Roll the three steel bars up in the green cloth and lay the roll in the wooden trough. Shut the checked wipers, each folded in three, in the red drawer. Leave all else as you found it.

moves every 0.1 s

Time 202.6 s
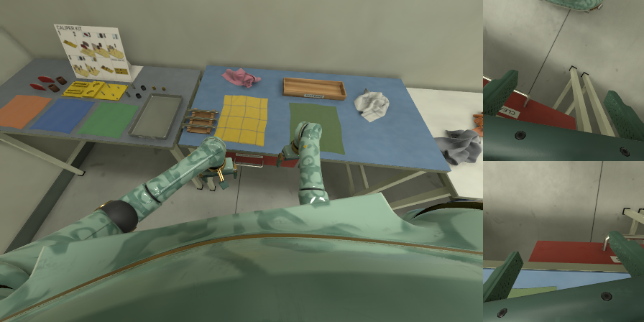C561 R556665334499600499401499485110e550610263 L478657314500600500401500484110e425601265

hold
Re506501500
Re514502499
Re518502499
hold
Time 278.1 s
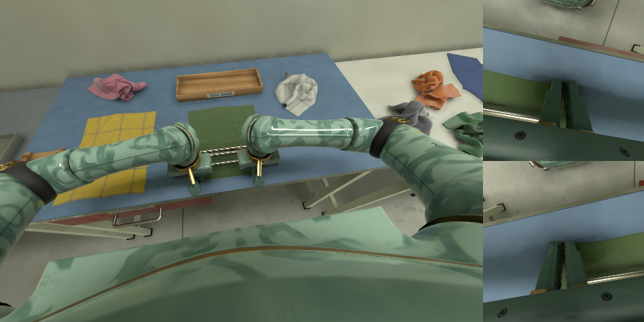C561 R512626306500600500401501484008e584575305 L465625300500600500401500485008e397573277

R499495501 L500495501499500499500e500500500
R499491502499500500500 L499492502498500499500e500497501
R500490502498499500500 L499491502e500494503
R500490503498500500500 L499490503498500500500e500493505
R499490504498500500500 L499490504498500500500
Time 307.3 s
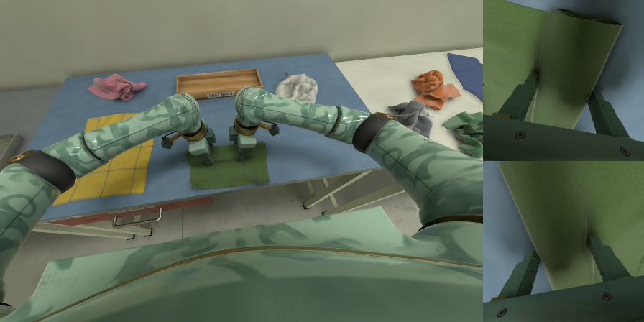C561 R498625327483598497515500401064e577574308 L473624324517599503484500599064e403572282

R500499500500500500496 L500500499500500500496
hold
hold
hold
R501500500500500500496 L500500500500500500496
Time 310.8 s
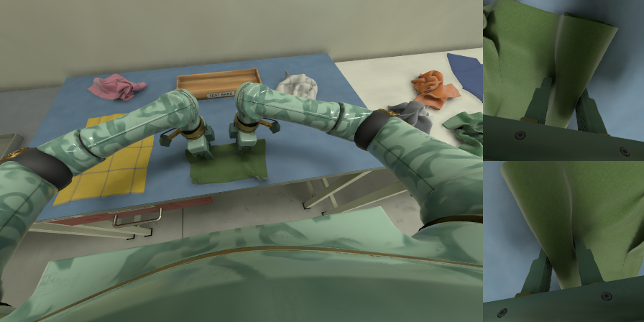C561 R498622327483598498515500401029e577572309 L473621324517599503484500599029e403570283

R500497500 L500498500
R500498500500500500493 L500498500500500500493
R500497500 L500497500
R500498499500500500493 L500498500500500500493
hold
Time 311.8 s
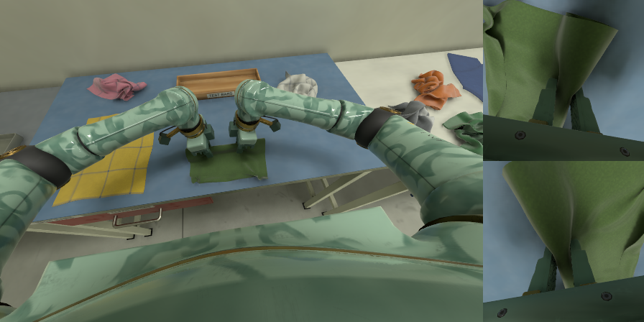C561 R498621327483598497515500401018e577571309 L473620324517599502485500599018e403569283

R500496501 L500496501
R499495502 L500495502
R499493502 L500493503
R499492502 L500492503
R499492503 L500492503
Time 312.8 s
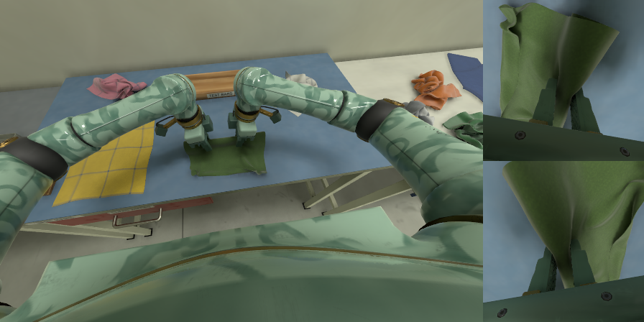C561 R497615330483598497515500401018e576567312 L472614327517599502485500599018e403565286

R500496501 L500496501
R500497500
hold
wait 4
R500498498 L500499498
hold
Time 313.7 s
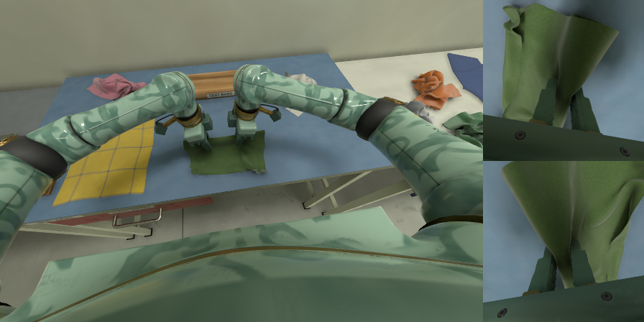C561 R497614331483598497515500401018e576567312 L472614327517599502485500599018e403565286

hold
hold
R500496502 L500496502
R499494504 L500494505
R499492507 L499492507
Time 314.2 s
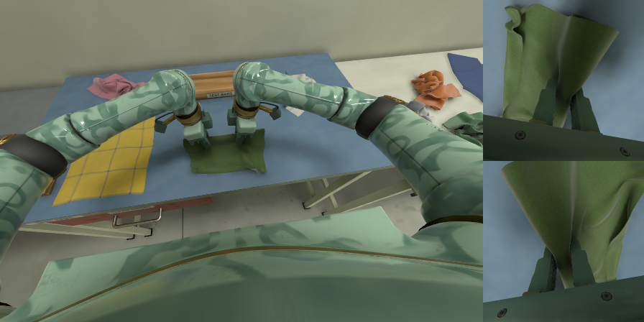C561 R497613332483598497515500401018e576566312 L472613329517599502485500599018e403564286

R499491508 L499490508
R498489510 L499489510
R498488511 L498489512
R498487512 L498487513
R498486513 L498486513
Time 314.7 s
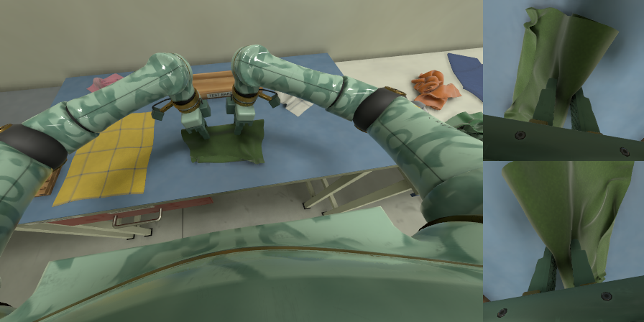C561 R496608338483598497515500401018e573563314 L471608335517599502485501599018e405561289

R498486514 L498486514e506495505
R498486515 L498486515
R497484516 L497485516
R497484515 L497485516501500500500
R498485515 L498485515
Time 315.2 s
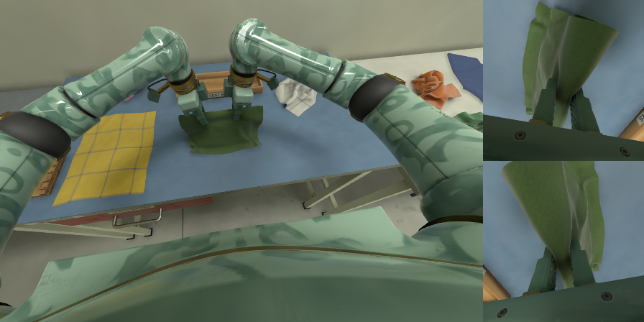C561 R495601347483598497515499401018e569557317 L470601343517599502485500599018e409557292

R498485515 L498485515
R498485515 L498485515
R498485514 L498485514
R498486513 L497486513
R498487512 L498487512
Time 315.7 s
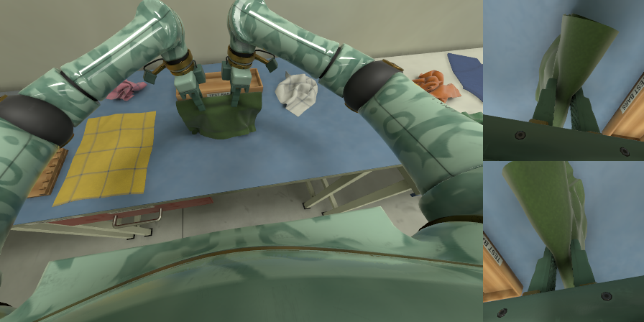C561 R493594355482598497515499401018e564552319 L468594352517598502485500599018e413552296

R498488511 L498488511
R499489510 L499489510
R499490508 L499491508
R499492506501500500500 L499492506
R499494504 L499494504
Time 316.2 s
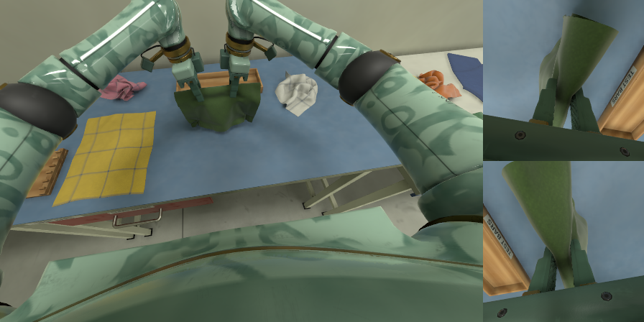C561 R492590361483598497515500401018e560548320 L468589358517598503485500599018e417548298

R500495502 L499495502
hold
R500497499
L500498499
hold
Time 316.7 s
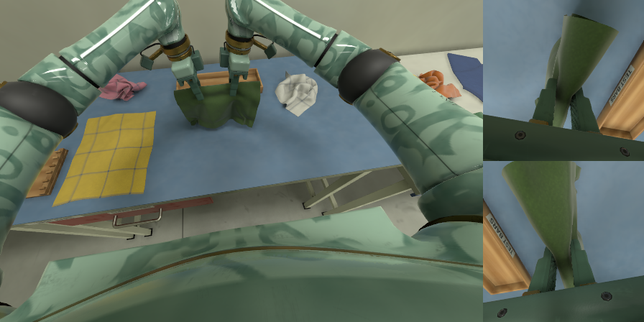C561 R492589362483598497515500401018e559548320 L467589358517598503485500599018e417547298

hold
hold
hold
hold
hold
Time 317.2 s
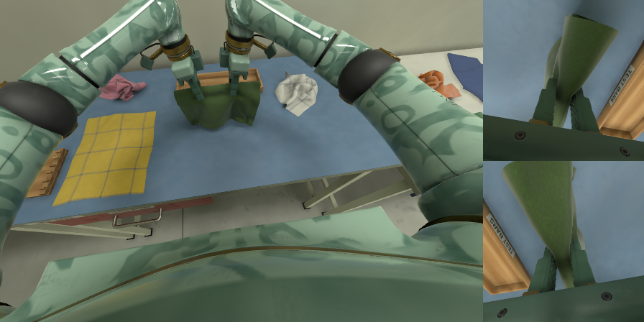C561 R492589362483598498515500401018e559548320 L467589358517598503485500599018e417547298

hold
hold
hold
hold
hold
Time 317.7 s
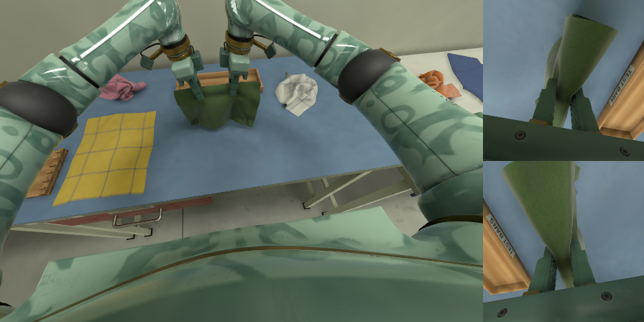C561 R492589362483598498515500401018e559548320 L467589358517598503485500599018e417547298

hold
hold
hold
hold
R500501498 L500501498
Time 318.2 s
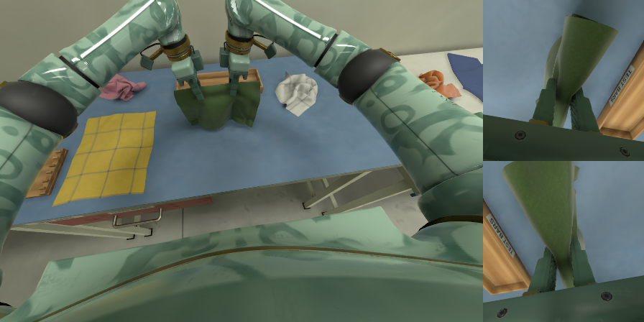C561 R492589362483598498515500401018e559548320 L467589358517598503485500599018e417547298

R501504497 L501504497
R501506495 L501506495
R501508494 L501508494
R501510493 L501510493
R501510493 L501511493
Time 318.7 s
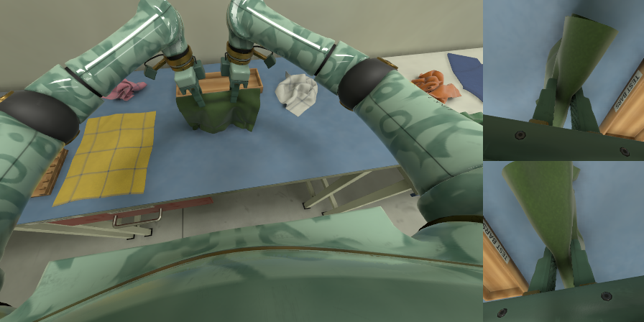C561 R493595359483598498515500401018e561551319 L468595356517598503485500599018e416551297

R501510493e502512497 L501510493
R502510492e503512497 L502510492
R501509491e504508498 L501509491
R501509491 L502509490
R502509490 L502509490
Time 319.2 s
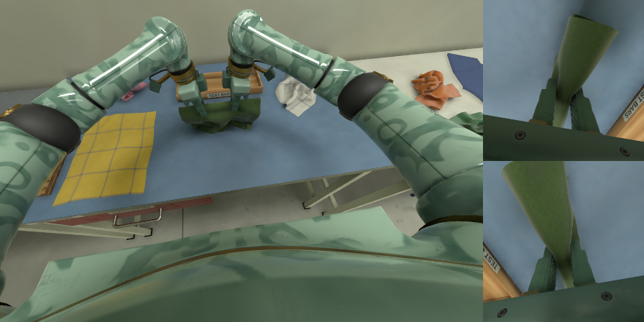C561 R493602355483599498515500401018e563557318 L468601352517599503484500599018e414555295

R502510489 L502510490
R502510488 L502510488
R501509487 L502509488
R502508488 L502508487
R502508487 L502508487
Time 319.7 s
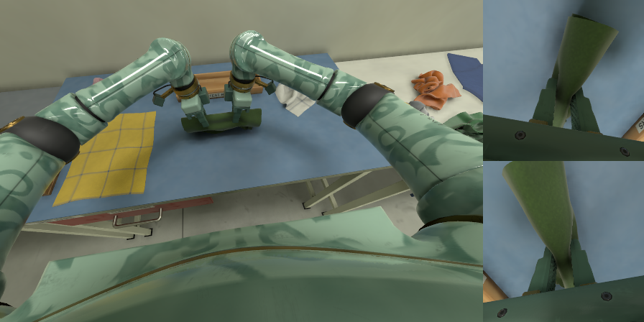C561 R494608349483598498515500401018e567561316 L469607346517599503485500599018e411560292

R502507487 L502508488
R502507488 L502507488
R502506488 L502505488
R502505488 L502505488
R501504487 L502505487
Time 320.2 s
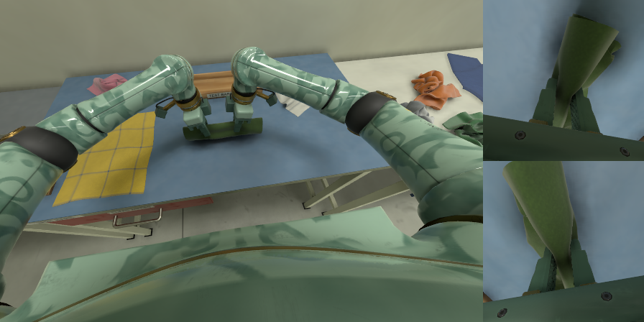C561 R495612343483598498515500401018e570565314 L470612340517599503485500599018e408563289

R502504487 L502504487
R502504488 L502504487
R502504488 L502504488
R502504487499500500500 L502503488
R502503488 L502503488
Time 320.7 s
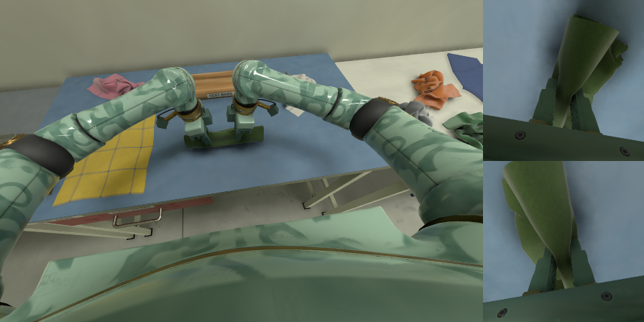C561 R496616336483598497515500401018e573567312 L471615333517599503485500599018e406565287

R502502489 L502503488
R501502489 L502502489
R501502489 L502502489
R502502488 L502501489
R502501488 L502501488
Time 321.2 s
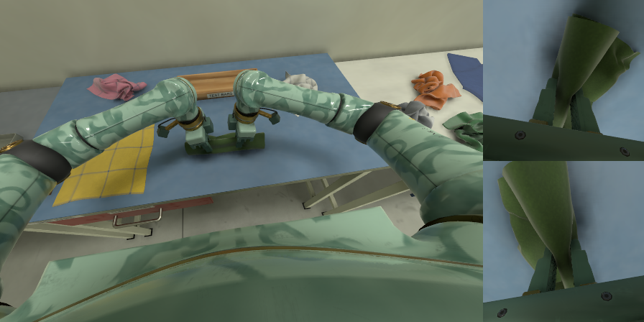C561 R497618331483599497515500401018e576569311 L472617327517599503485500599018e404567285

R502501488 L502501488
R501501489 L502501489
R501501491 L501501491
R501500493 L501500493
R501499495 L501499495
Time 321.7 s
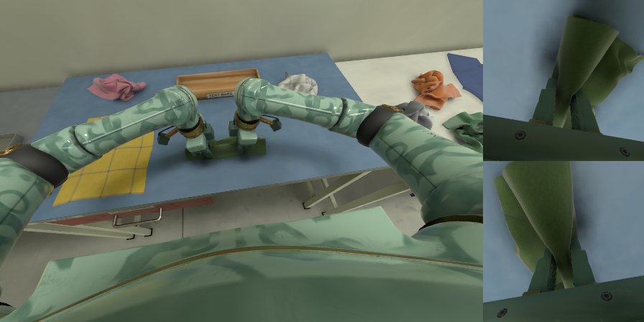C561 R498619326483598497515500401018e577570310 L473619323517599503485500599018e402568283

hold
hold
hold
R500499498 L500499499
L501499498
R500500497 L501500496
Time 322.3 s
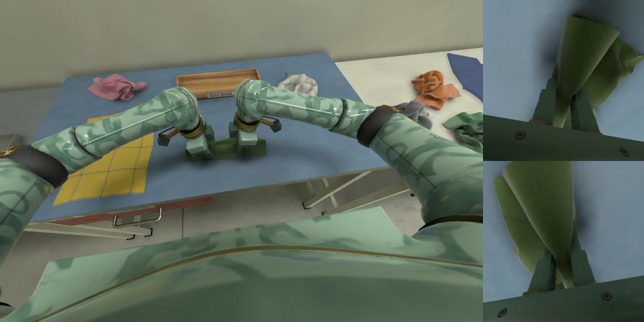C561 R498619326483599497515500401018e578570310 L473619322517599503485500599018e402568283

R500500496 L501500496
R500500496 L501500496
R501500496 L501500496
R500500497 L501500497
R500500498
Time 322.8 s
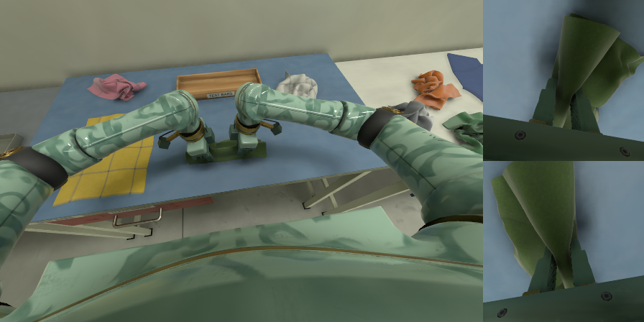C561 R498620324483599497515500401018e578571309 L473620321517599503485500599018e402569283

hold
hold
L500499499
hold
hold
R500499499 L500500499
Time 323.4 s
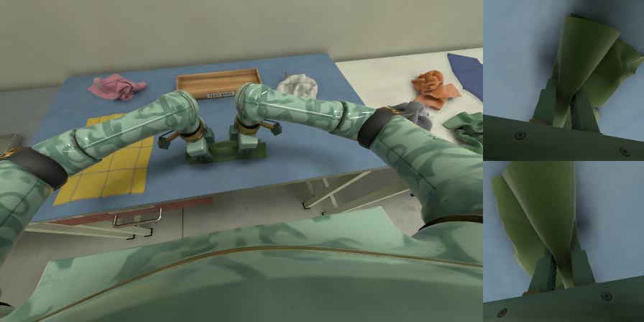C561 R498621324483599497515500401018e578571309 L473620321517599503485500599018e402569282

R500500499 L500501499
hold
R500500499 L500501499
hold
hold
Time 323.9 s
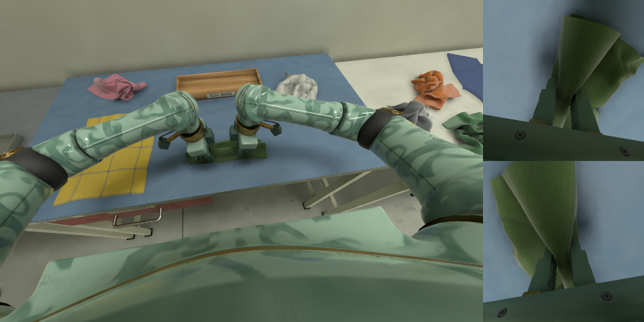C561 R498621324483598497515500401018e578571309 L473620321517599503485500599018e402569282

R500499499500499500509 L500501499500500500509
R500500499500500500510 L501502499500500500510
R500500500500500500504 L501501499500500500504
R500499500 L500498500
R500498500
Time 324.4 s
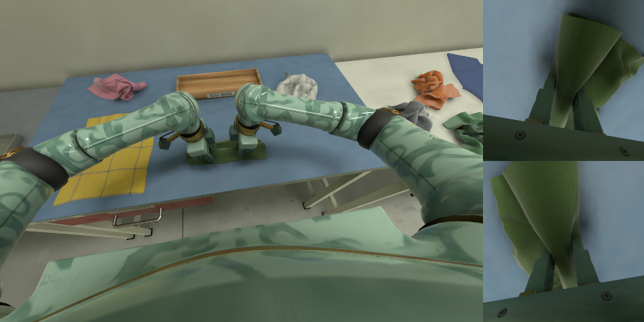C561 R498621324483598497515500401023e578571309 L473620321517599503485500599023e402569282

R500500500
hold
hold
hold
hold
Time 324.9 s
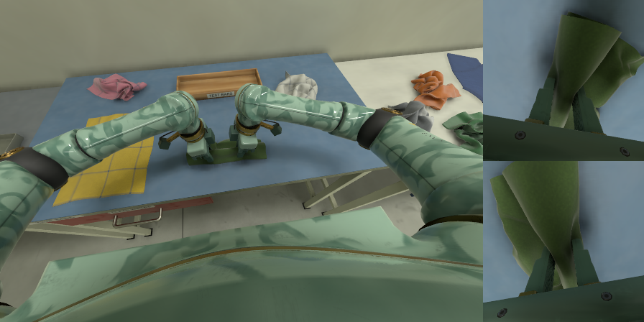C561 R498621324483598497515500401023e578571309 L473620321517599503485500599023e402569282

hold
hold
hold
hold
hold
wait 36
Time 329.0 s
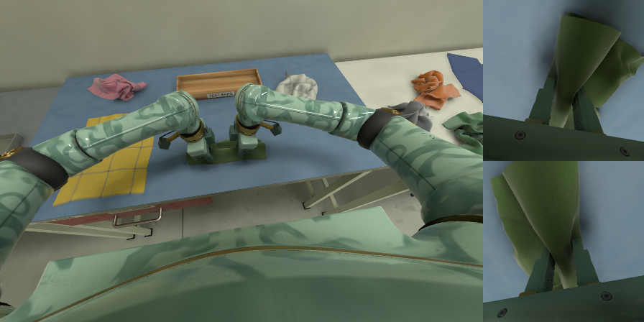C561 R498621324483598497515500401023e578571309 L473620321517599503485500599023e402569282

R500500499500500500506 L500501499500500500506
hold
hold
hold
R500499500500500500506 L500499500500500500506
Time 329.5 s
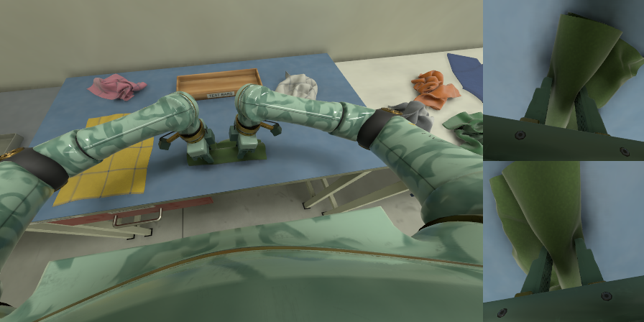C561 R498621324483598497515500401029e578572309 L473621321517599503485500599029e402570282

hold
R500499500500500500507 L500500500500500500507
hold
L500499499
R501496500 L499496499
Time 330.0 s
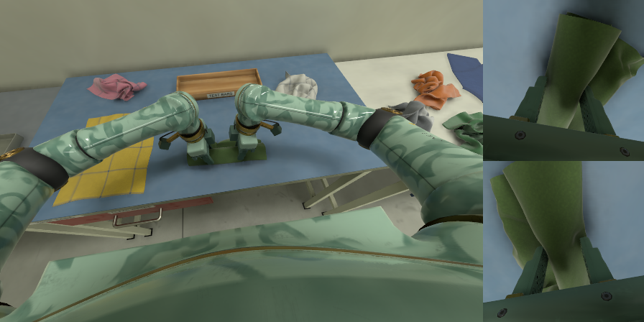C561 R498621324483598497515499401042e578571309 L473621321517599503485500599042e402570282

R503493501 L497493500e498500499
R505489502 L495488501
R506485503 L494485501
R507482503 L492482502
R507481503 L492481502
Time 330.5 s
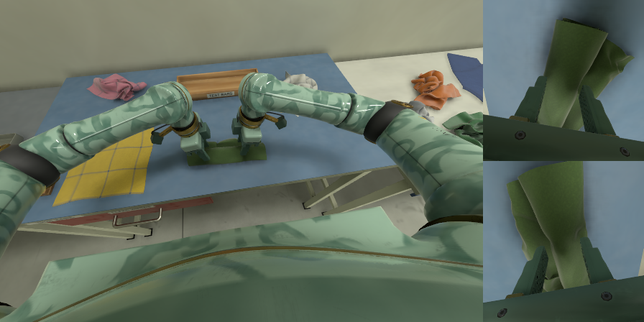C561 R501614325483598497515500401042e581567311 L470614321517599503485500599042e399566283

R507482504 L492482501
R506483504 L493484501
R505487502 L495487501
R504492501 L496491501
hold
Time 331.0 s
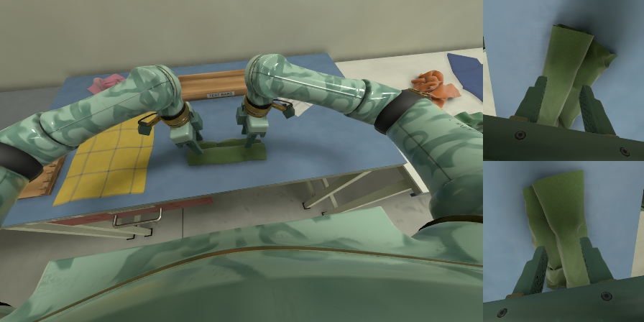C561 R504607327483598497515500401042e583562312 L467606322517598503485500599042e396561283

R500498500
L500500499
hold
hold
hold
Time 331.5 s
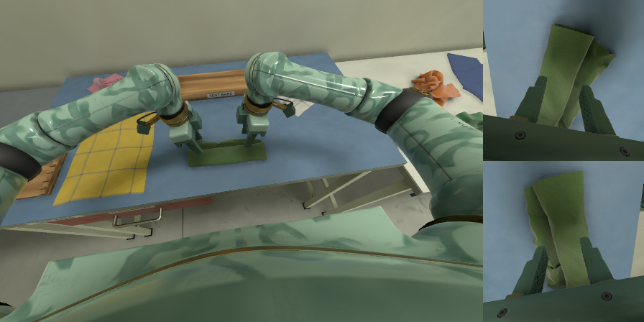C561 R504606327483598497515500401042e583561312 L467606322517599503485500599042e396561283

hold
R499502497501500500493 L502502498500500500493
R497505493e497508498 L505505495
R495507491500500500493 L508507493
R494508490 L508508492500500500493
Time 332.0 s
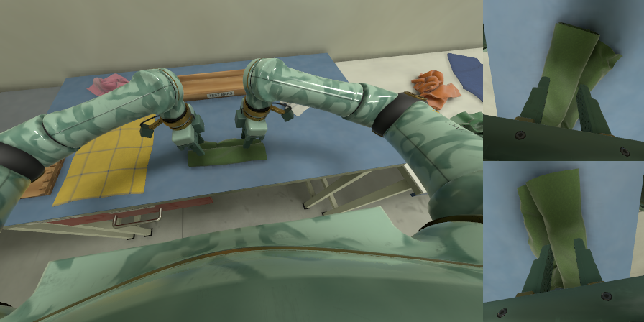C561 R503608325483599498515500401028e582564312 L468607321517599503485500599035e397562283

R495510489500500500493 L508509492
R495510489 L509510493500500500493
R495510492500500500493 L508511494
R496510494 L505510496500500500493
R497509497500500500494 L503509498
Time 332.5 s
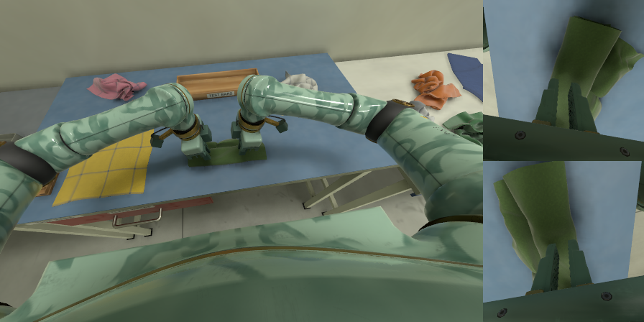C561 R500614320483599498515500401014e580568311 L473614317517599503485500599014e399566283

R498509498 L503509499500500499494
R498509499 L503509499
R498509499 L502509499
R499507499 L501507499
R500504499 L501504500
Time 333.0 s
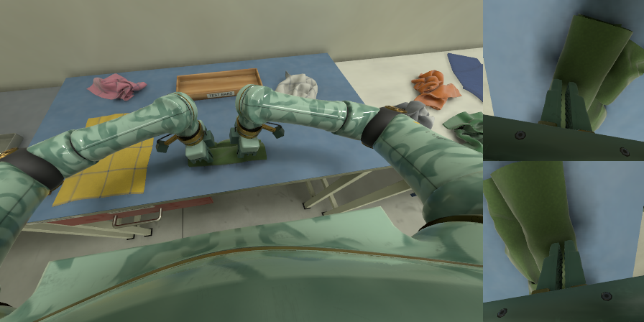C561 R499619320483599497515500401006e579571309 L474619317518598503485500599007e400569282

R500502499
hold
hold
hold
R500500500 L500501499
R500502500 L500502499
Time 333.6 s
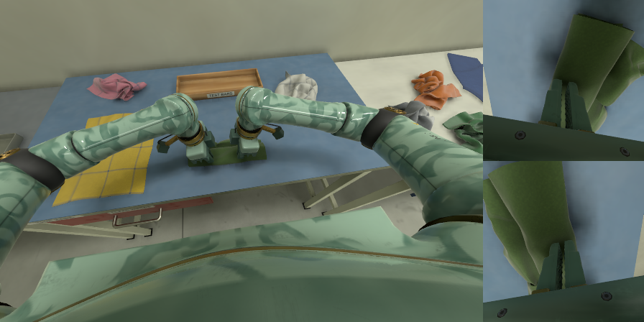C561 R499619320483599497515500401006e579571309 L474619317518598503485500599007e401569282

hold
hold
L500500500
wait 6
R500501500 L500501500
R500502500 L500502500
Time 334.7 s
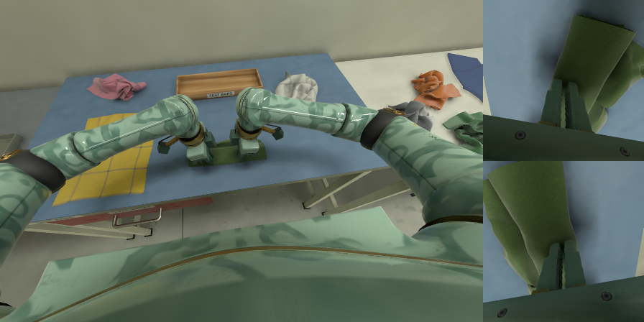C561 R499620320483599497515500401006e579571309 L474620317518598503485500599007e401570281

L500501499
L500500499500500500497
hold
L500500500500500500508
hold
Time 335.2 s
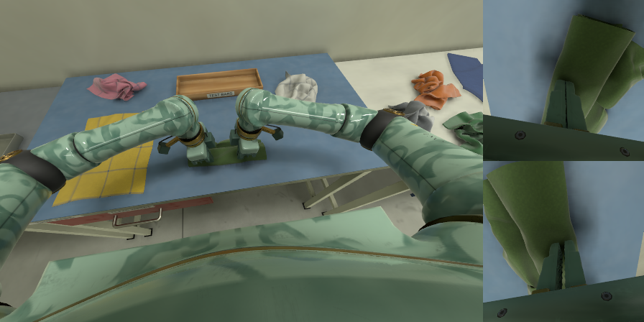C561 R499621320483599497515500401006e579572309 L474620317518598503485500599006e401570281

hold
hold
R500501500 L500501499
R500502500 L500502499
hold
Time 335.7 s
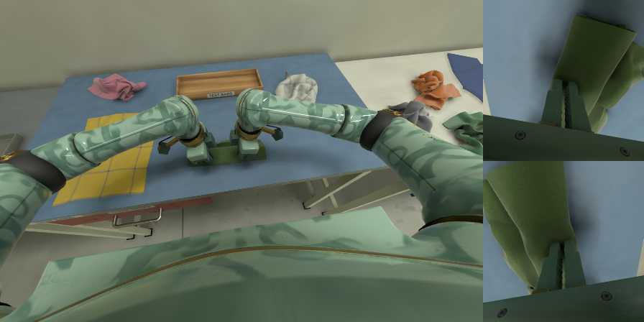C561 R499621320483599497515500401006e579572309 L474620317518598503485500599006e401570281

hold
hold
R500501500
R500502500
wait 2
R500502501 L500502501
R500502502 L500502503
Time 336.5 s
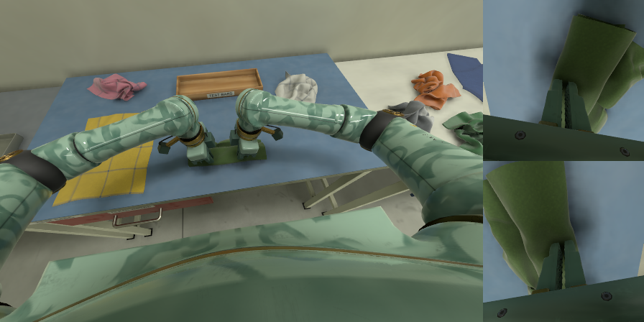C561 R499621320483599498515500401006e579572309 L474620318518598503485500599006e401570282

R500502504 L499502504
R499501505 L499502505
R499501506 L499502507
R499502508 L499502507
R499501508 L499502508
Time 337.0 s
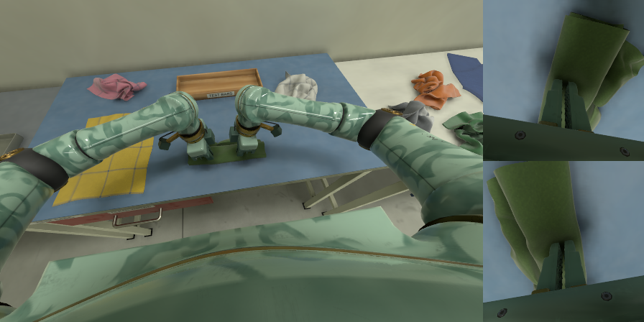C561 R498621324483599497515500401006e578572309 L473620321517598503485500599006e402570282

R499501508 L498502508
R499501509 L498502509
R499501509 L499502509
R498501509 L499502508
R498501508 L499502508
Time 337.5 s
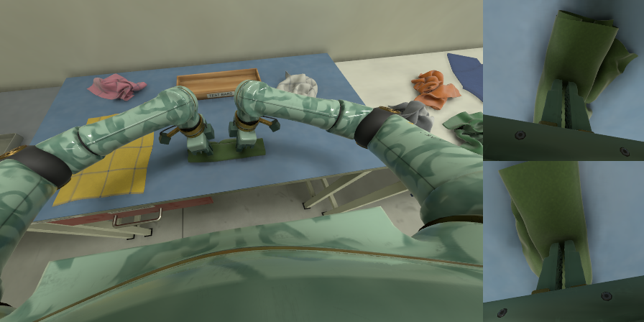C561 R498621328483599497515500401006e577571310 L473620325518598503485500599006e403569284

R499501508 L499502508
R499501507 L499502507
R499501506 L499502506
R499501505 L499502504
R499501504 L499502503
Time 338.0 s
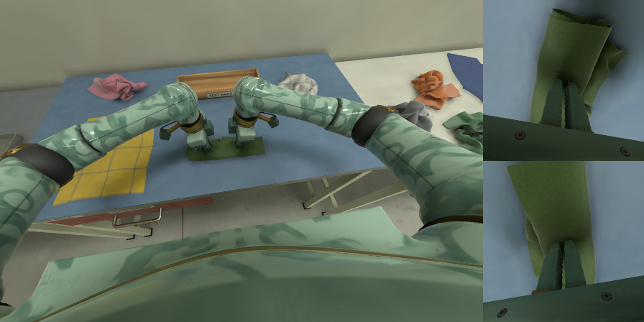C561 R497621331483599497515500401006e575571310 L472620328518598503485500599006e404569284

L499502502
R500501501
L500502501
hold
hold
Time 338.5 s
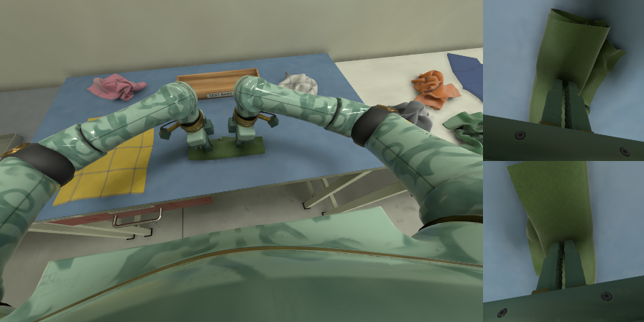C561 R497621332483599497515500401006e575571311 L472620329518598503485500599006e404569285

hold
hold
R500501502 L500502501
R500501504 L500502503
R499501505 L499502505
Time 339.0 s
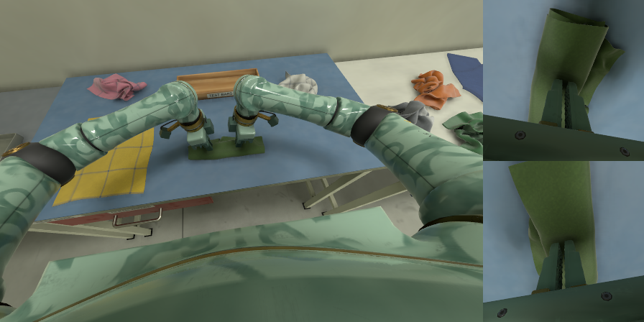C561 R497621333483599497515500401006e575571311 L472620330518598503485500599006e405569285

R499501506 L499502506
R499501507 L499502507
R499501507 L499502507
R499501508 L499502507
R499501508 L499502507
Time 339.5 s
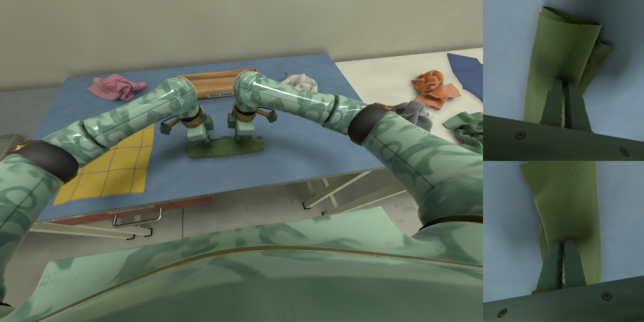C561 R496621336483599497515500401006e573570311 L471620333518598503485500599006e406568286

R499501507 L499502507
R499501506 L499502506
R499501504 L499502504
R499501503 L499502502
hold
